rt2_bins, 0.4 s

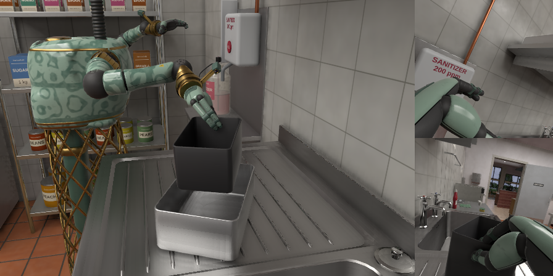R 351 -600 199, 49 -46 -73, -42 -87 27, 0, tips 15 35 104, 18 45 105, 6 43 104. L 318 58 381, 6 -98 -20, -96 0 -26, 81, tips 13 10 103, 18 -89 104, 3 -89 105. Camera 207 -1265 421, 17 92 -35, 98 -18 -1

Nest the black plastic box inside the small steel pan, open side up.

0 128 126 106 123 133 121 255 128 128 128 128 128 128 128 128 128 128 128 128 128 128 128 0 128 128 128 128 128 128 128 128 128
